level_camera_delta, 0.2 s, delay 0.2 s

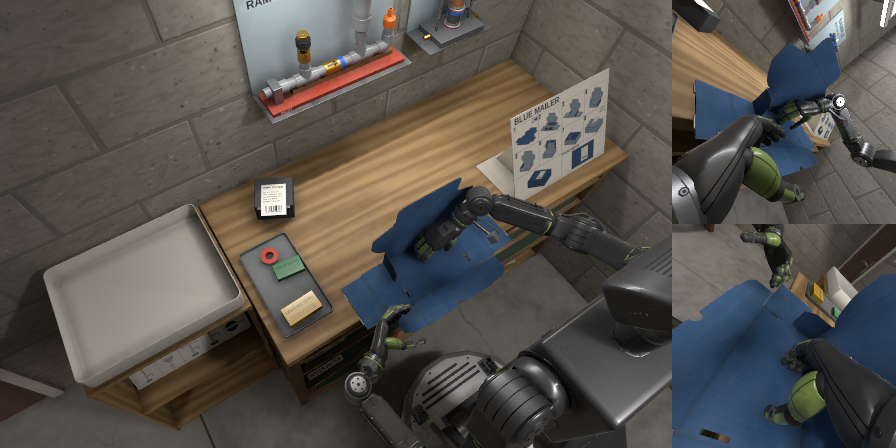R 305 1193 611, -1 100 1, -89 0 -46, 65, tips 16 5 124, 22 86 125, 4 85 125, -12 87 122, -28 89 109. L 210 1143 374, 95 7 32, 32 -2 -95, 80, tips 15 1 124, 21 -94 125, 4 -94 125, -13 -95 122, -28 -95 107. Base. Camera 1990, 0 86 51, 100 0 0

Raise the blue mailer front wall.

R505519500499500499498t499504500i499501500m500501501r500500500l500501500 L557526439509501479503t500501500i500499500m500499500r500499500l500498499 B500500500
